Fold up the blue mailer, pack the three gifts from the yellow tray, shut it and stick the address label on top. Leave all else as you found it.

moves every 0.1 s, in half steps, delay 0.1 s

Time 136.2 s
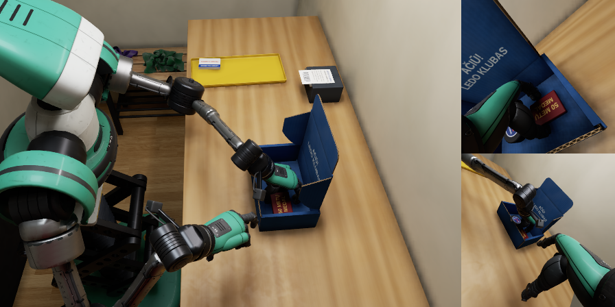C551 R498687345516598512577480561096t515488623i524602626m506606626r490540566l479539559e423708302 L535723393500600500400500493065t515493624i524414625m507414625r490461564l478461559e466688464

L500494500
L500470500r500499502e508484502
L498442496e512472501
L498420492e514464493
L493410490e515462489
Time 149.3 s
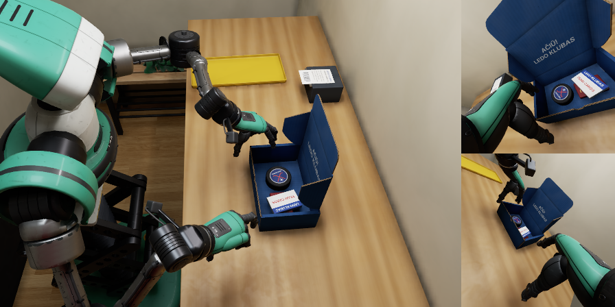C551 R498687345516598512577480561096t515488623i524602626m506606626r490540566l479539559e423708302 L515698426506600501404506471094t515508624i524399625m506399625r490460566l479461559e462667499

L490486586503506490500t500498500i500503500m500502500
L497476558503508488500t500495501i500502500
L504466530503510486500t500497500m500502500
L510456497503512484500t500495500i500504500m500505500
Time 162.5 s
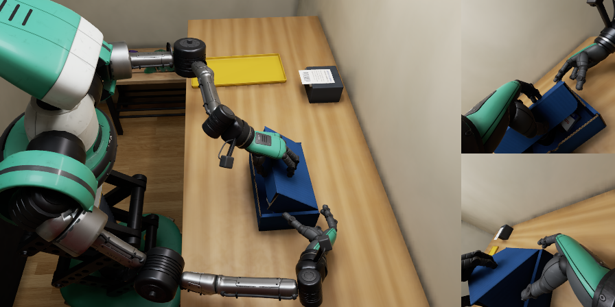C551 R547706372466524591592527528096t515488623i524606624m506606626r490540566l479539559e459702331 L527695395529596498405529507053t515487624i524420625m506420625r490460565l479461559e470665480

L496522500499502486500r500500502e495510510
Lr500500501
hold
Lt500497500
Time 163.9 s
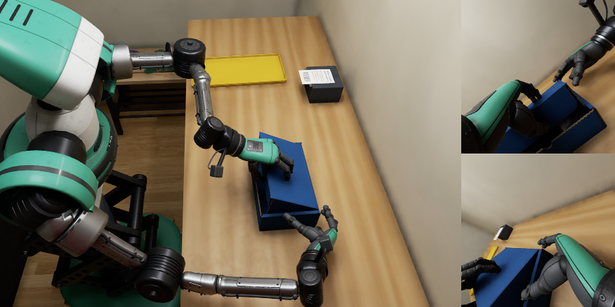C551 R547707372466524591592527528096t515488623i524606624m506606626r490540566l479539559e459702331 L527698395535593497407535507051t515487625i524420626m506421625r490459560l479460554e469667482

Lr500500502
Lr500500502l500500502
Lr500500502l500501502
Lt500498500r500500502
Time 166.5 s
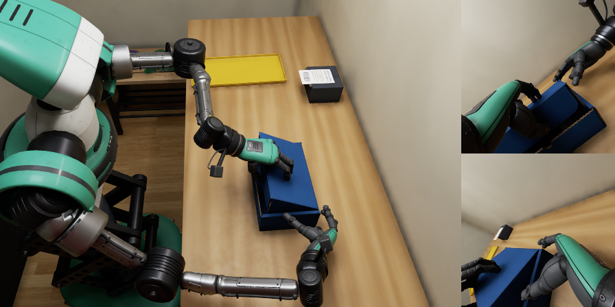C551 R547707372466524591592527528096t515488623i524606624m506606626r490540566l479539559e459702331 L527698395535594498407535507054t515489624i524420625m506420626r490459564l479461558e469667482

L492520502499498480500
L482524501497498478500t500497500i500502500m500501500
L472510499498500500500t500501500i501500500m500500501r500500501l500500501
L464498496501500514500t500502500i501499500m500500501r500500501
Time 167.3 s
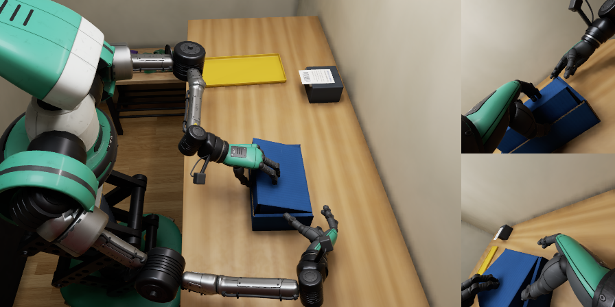C551 R547707372466524591592527528096t515488623i524606624m506606626r490540566l479539559e459702331 L518703394544590497411544506058t515490624i524418625m506417626r490459564l478461558e468672483

L494552500497500474500i499501500m500503499
L496544500499500480500m500504499
R500500500 L498524500
Lm500505499
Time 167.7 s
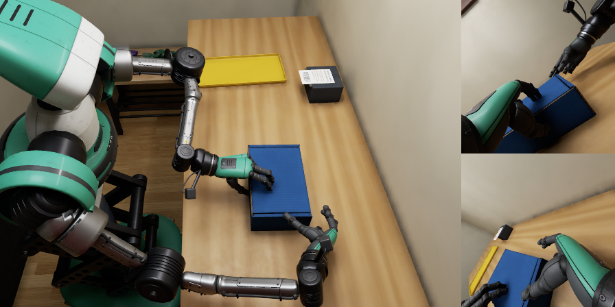C551 R547707372466524591592527528096t515488623i524606624m506606626r490540566l479539559e459702331 L516712394558581496419559506058t515489624i524418625m506416626r490459564l478461558e467677483

L502506500500500500500m500506499
Li501501500
Lm500507500
hold
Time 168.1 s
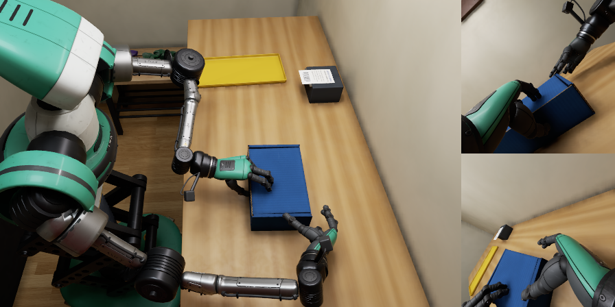C551 R547707372466524591592527528096t515488623i524606624m506606626r490540566l479539559e459702331 L517712394559580496420559505058t515489624i525418625m507416626r490459564l478461558e467677483

Lm499508500
Lm499508499
Lm499509499
hold
Li499501500m500510499
hold
hold
Lm500511498
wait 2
Lt500498500m500512498
hold
Li500500499m500512498
Lm500513498
hold
L500506500i500499501
hold
Lt501497499m500513497
hold
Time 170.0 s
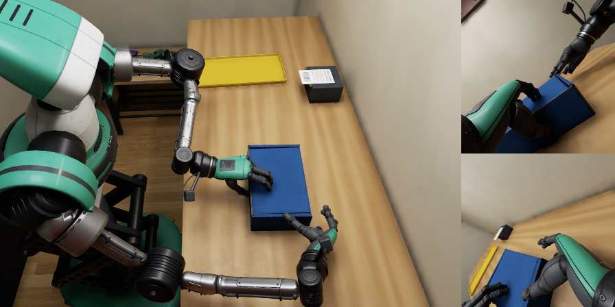C551 R547707372466524591592527528096t515488623i524606624m506606626r490540566l479539559e459702331 L517711394560580496420560506057t515490624i524418625m506418625r490459564l478461558e467677483

hold
Lt500497500m499513498
Lm499513498
hold
hold
Lt500496501
Lm500514498
hold
hold
hold
hold
hold
Lm499513497
Lt501496499
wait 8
Lm500513498
hold
Lt500497501
hold
hold
Lt500496500
hold
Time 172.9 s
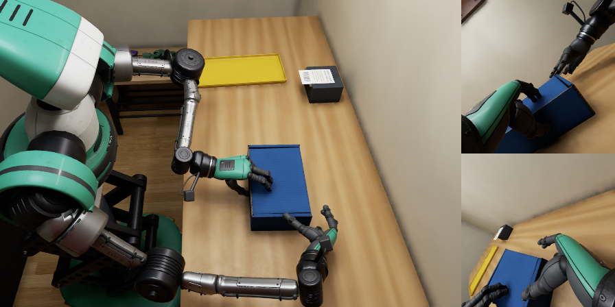C551 R547707372466524591592527528096t515488623i524606624m506606626r490540566l479539559e459702331 L517711394560580496420560506056t515489625i524418625m506419625r490459564l478461558e467677483

Lm500512497
hold
L502506502t500498500i500501500m500510498r500501502l501500502
L493484518500504500500m500504499e497484524
L480452539498508494500t500492499i500504500m500505499r500500501l501500500e489468554
L479432557499508490500t500492499i500505500m500501500r500499498l500500498e480462573
L486438567498506492500t500491499i500506500m500502500r500500497e470466577
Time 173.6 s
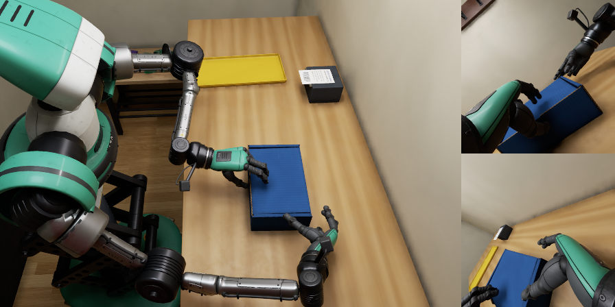C551 R548707372466524591592527528096t515488623i524606624m506606626r490540566l479539559e459702331 L514703401562578493423563509046t515483624i524421625m506424624r490460565l479461559e464672492

L502462576500502494500t500499500i500502500m500500501r500500501l500500501e462472580
L517482587500500494500t500498500i500502500m500501500e450482579
L529496594500496494500t500502501m500499501e444486577
L533502596500496496500t500497500i500503500m500502500e440486571
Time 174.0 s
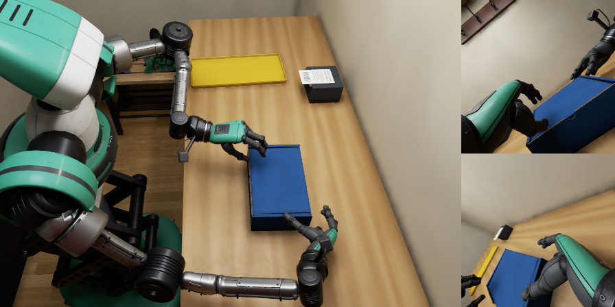C551 R548707372466524591592527528096t515488623i524606624m506606626r490540566l479539559e459702331 L517698419566575493426566509041t515480624i524424625m506425625r490460566l479461560e454667509

L533504596500496496500t500501500i500501500m500500501e439486565
L533504598500494496500t500495499i500503499m500502499e437490559
L533502598498494496500t500501500i500501500m500501500e435490551
L533502598498494494500e438490543
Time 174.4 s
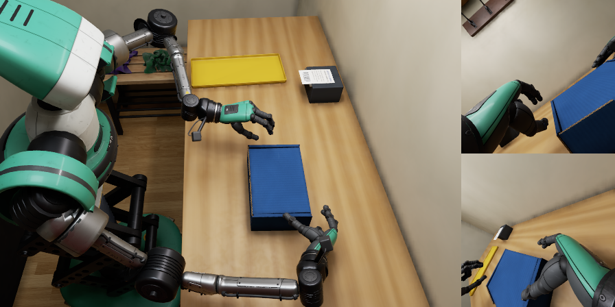C551 R548707372466524591592527528096t515488623i524606624m506606626r490540566l479539559e459702331 L524698440568573495427568506036t515478624i524427625m506426625r490460566l479461560e441665522

L533504598500494494500t500499500i500501500m500501500
L533504596500496496500t500501500i500501500
L533502596500496496500t500497500i500502500m500502500
L533502596500494496500t500501500i500499500m500500501
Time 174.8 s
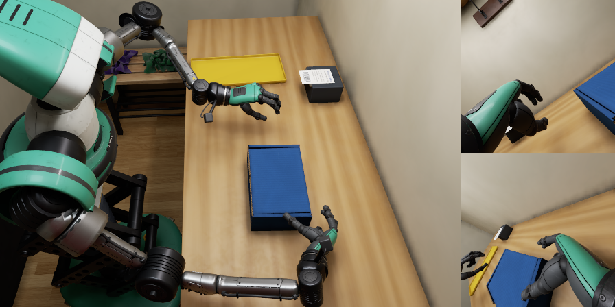C551 R548707372466524591592527528096t515488623i524606624m506606626r490540566l479539559e459702331 L531699461571570497430571503036t515479624i524428625m506427625r490460566l479461560e429663529

L533504598500494496500t500498500i500501500m500501500
L533502596500496494500t500492499i500504500m500504499r500500498l500500498
L531502596500496494500t500498500i500503500m500503500r499500500l501500500e471492511
L533502598498494496500t500495499m500504499l500500499e480494507
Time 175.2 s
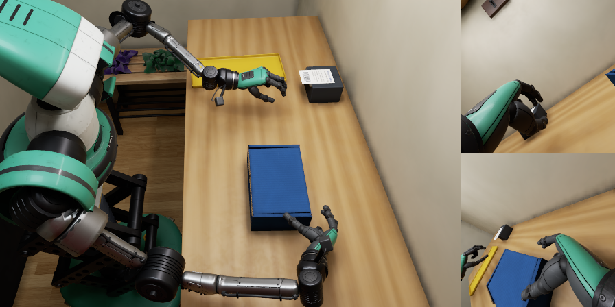C551 R547707372466524591592527528096t515488623i524606624m506606626r490540566l479539559e459702331 L538700482573568500432573501028t516473624i524431625m506431625r490460565l479461559e421662532

L533502598498494496500t499503501m500500501r500500501l500500501e484498505
L533504596500494496500t500502501i500501500m500501500e494500502
L533504596500494496500t500499500
L531504594500494496500t500499500i500500501
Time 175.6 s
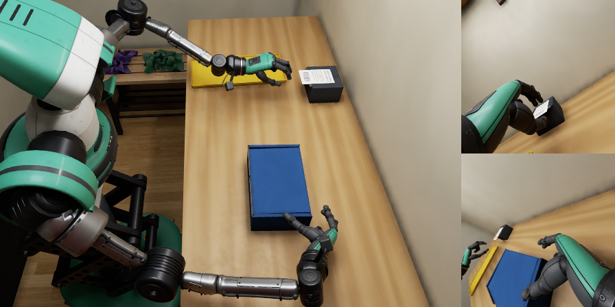C551 R547707372466524591592527528096t515488623i524606624m506606626r490540566l479539559e459702331 L546700503575566503434575498029t515475624i524431625m506431625r490460566l479461560e419662532

L521502567500496496500i500501500
L509500528
hold
hold
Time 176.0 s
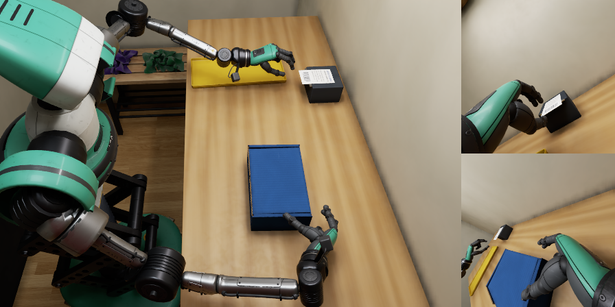C551 R548707372466524591592527528096t515488623i524606624m506606626r490540566l479539559e459702331 L549701511576564504436577497027t515474624i524432625m506432625r490460566l479461560e419663532

hold
L500498500i500499500
hold
L500496498
hold
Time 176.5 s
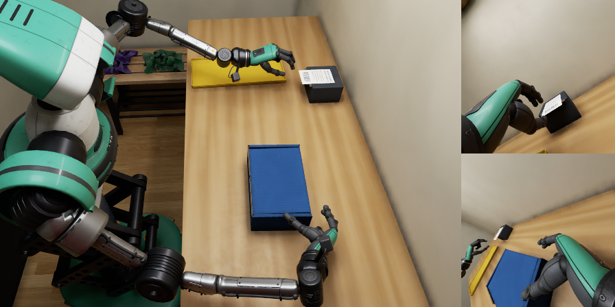C551 R548707372466524591592527528096t515488623i524606624m506606626r490540566l479539559e459702331 L549700511576564504436577497028t515474624i524431625m506432625r490460566l479461560e419663532

hold
L500500500
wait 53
L520526501
L538548500
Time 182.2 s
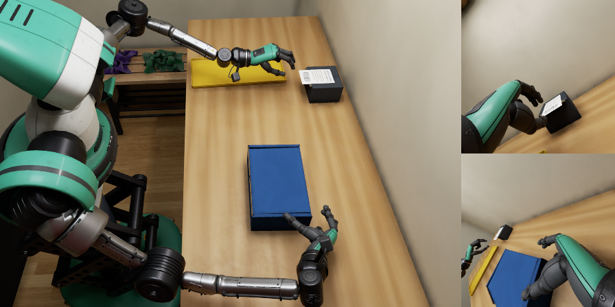C551 R547707372466524591592527528096t515488623i524606624m506606626r490540566l479539559e459702331 L549701511577564504436577497028t515474624i524431625m506432625r490460566l479461560e421664532

L546544498i500501500
L546522500i500499500e545512480
L544510502t500495499i500502499m500502499l500500499e543506480
L540504502t500499500i500501500m500501500l501500500
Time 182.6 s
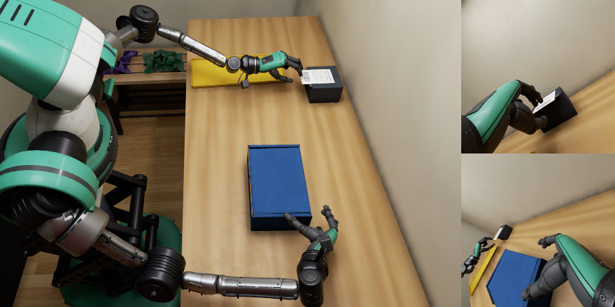C551 R548707372466524591592527528096t515488623i524606624m506606626r490540566l479539559e459702331 L559709511576564504436577497028t515474624i524431625m506432625r490460566l479461560e431667527

L524502501t500495499i500503500m500502500
Lt501490498i499505500m500504499r500500497l500500498
L500498500500498500500t500502500i500500501m500500501r500500501l500500501
L498498500t500502501i500501500m500501500r500500501l500500501
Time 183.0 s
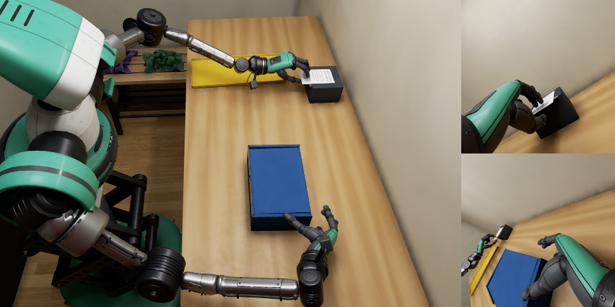C551 R548707372466524591592527528096t515488623i524606624m506606626r490540566l479539559e459702331 L563709512576564504436577497017t516467623i523435625m506435624r490460565l479461558e434668526

Lt499503501l500500501
Lt500494499i500504499m500503499r500500499l500500499
Lt500501500i501500500m500500501r499500500l500500499
Lt500495499i500503499m500502499r500500499
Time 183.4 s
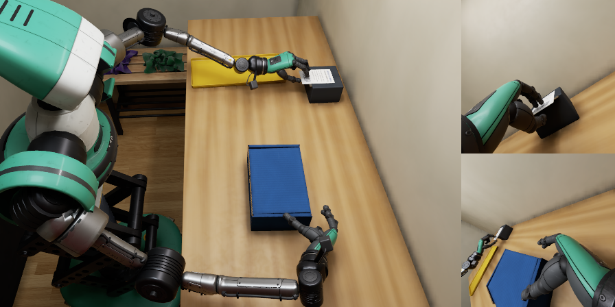C551 R548707372466524591592527528096t515488623i524606624m506606626r490540566l479539559e459702331 L563709512576564504436577496017t515468623i523437625m506436625r490460566l479461559e434668526

Lt500502501i500500501m500501501r500500501l500500501
Lt500498500i499501500m500502499r500500499l501500500
Lt500502501i500500501m500501501r500500501l500500501
Lt500499500i500502500m500502500
Lt500495499i500503499m500502499r500500499l500500499
Lt500499500i500502500m500502500r499500500l501500500
Lt500499500i500501500m500501500r500500499
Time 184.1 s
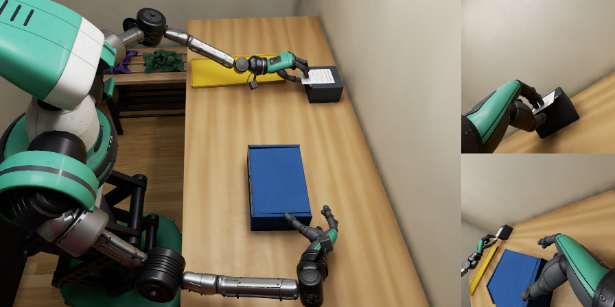C551 R548707372466524591592527528096t515488623i524606624m506606626r490540566l479539559e459702331 L563709512576564504436577496012t515466624i523439625m506439625r490460566l478461559e434668526

Lt501494498i500503499m500503499r500500499l500500499
Lt500501500i501500500m500500501r500500501l500500501
Lt500496499i500503499m500502499r500500499l500500499
Lt500498500r500499498l500500498
Lt500495499i499503499m500503498r500500497l501500497
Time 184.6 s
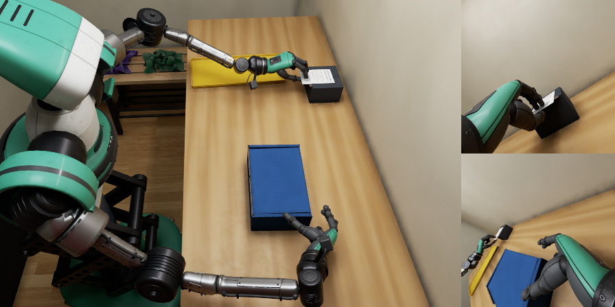C551 R548707372466524591592527528096t515488623i524606624m506606626r490540566l479539559e459702331 L563709512576564504436577496008t515464623i524441625m506440625r490460565l479461559e434668526

Lt500498500m500502500r500500497
Lr500499498l500499498
Lr500499498
Lt500497499i500501500
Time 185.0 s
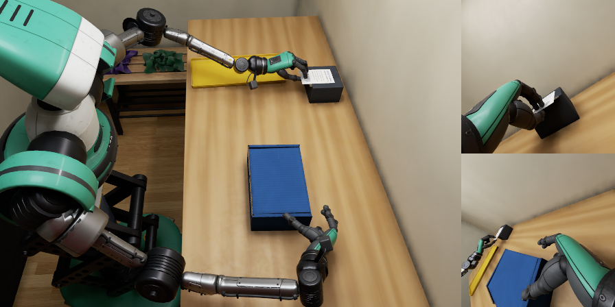C551 R547707372466524591592527528096t515488623i524606624m506606626r490540566l479539559e459702331 L563709512577564504436577496006t515463623i523443624m506441625r490459562l479460556e434668526

hold
hold
hold
L500478500
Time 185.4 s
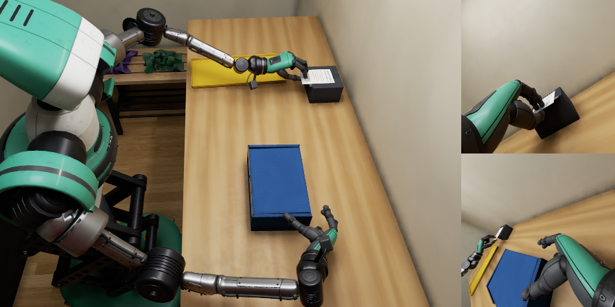C551 R547707372466524591592527528096t515488623i524606624m506606626r490540566l479539559e459702331 L563709512577564504436577496005t515462623i523443624m506441625r490459561l478460555e434668526

L498454500
L496426500t500497499i500502500m500502499
L492412500t500497499i500503500m500503499r500500499l501500499
L492400500t501496499
